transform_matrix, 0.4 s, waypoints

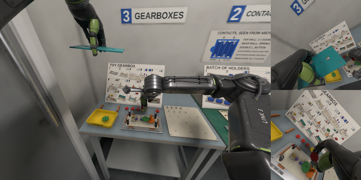R 472 -268 91, 2 -3 -100, 92 -39 3, 27, tips 15 26 124, 24 68 125, 7 69 125, -10 42 56, -22 42 51. L 525 -84 394, -1 0 -100, -90 43 1, 76, tips 15 -2 125, 21 -94 126, 4 -93 125, -12 -92 121, -28 -97 106. Base. Camera 104 -40 446, 79 -37 -50, -42 -91 0
right matrix: 0.394 0.919 0.020 0.472 0.919 -0.393 -0.030 -0.268 -0.020 0.030 -0.999 0.091; gripper: 0.027; thumb: 0.015 0.026 0.124; index: 0.024 0.068 0.125; middle: 0.007 0.069 0.125; ring: -0.010 0.042 0.056; little: -0.022 0.042 0.051
left matrix: -0.427 -0.904 -0.008 0.525 -0.904 0.427 -0.001 -0.084 0.004 0.007 -1.000 0.394; gripper: 0.076; thumb: 0.015 -0.002 0.125; index: 0.021 -0.094 0.126; middle: 0.004 -0.093 0.125; ring: -0.012 -0.092 0.121; little: -0.028 -0.097 0.106
base: 0.000 0.000 0.000

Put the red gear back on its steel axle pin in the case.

right matrix: 0.393 0.919 0.019 0.458 0.919 -0.392 -0.028 -0.241 -0.019 0.028 -0.999 0.077; gripper: 0.013; thumb: 0.017 0.045 0.119; index: 0.022 0.058 0.122; middle: 0.006 0.059 0.121; ring: -0.010 0.043 0.056; little: -0.021 0.042 0.051
left matrix: -0.427 -0.904 -0.008 0.525 -0.904 0.427 -0.001 -0.085 0.004 0.007 -1.000 0.394; gripper: 0.061; thumb: 0.014 -0.016 0.126; index: 0.021 -0.085 0.128; ring: -0.012 -0.090 0.122; little: -0.028 -0.098 0.106
